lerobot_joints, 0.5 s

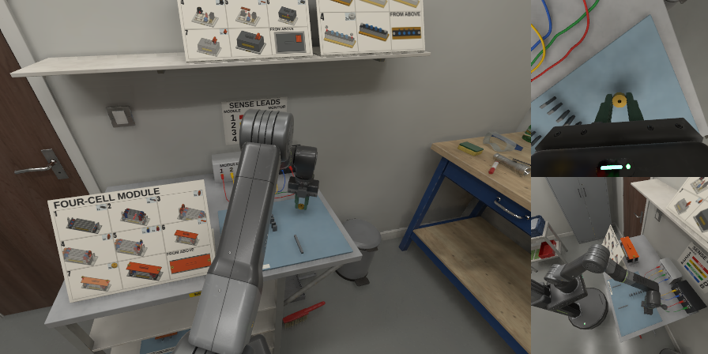R joints 37 61 57 0 62 0, 542 -439 44, 0 0 -100, -59 -81 0, 24. Torso joints 523. Base. Camera -86 -36 711, 75 -30 -58, -37 -93 0
{"j1.pos": 36.5, "j2.pos": 61.4, "j3.pos": 57.0, "j4.pos": 0.0, "j5.pos": 61.6, "j6.pos": -0.2, "grip.pos": 22, "t1.pos": 523.2, "forward.pos": 0.0, "left.pos": 0.0, "turn_left.pos": 0.0}

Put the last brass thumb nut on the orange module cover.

{"j1.pos": 27.5, "j2.pos": 54.0, "j3.pos": 63.9, "j4.pos": -0.1, "j5.pos": 62.0, "j6.pos": -24.3, "grip.pos": 0, "t1.pos": 523.2, "forward.pos": 0.0, "left.pos": -0.1, "turn_left.pos": 0.0}
